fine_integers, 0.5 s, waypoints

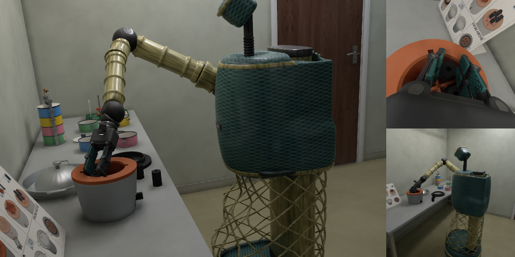R 717 228 175, 39 66 -65, 86 -50 0, 35. Base. Camera 686 1503 639, -23 -93 -27, -96 26 -8
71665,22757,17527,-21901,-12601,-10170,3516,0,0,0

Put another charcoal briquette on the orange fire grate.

71577,22776,16575,-21904,-12607,-10173,2537,3,0,-1
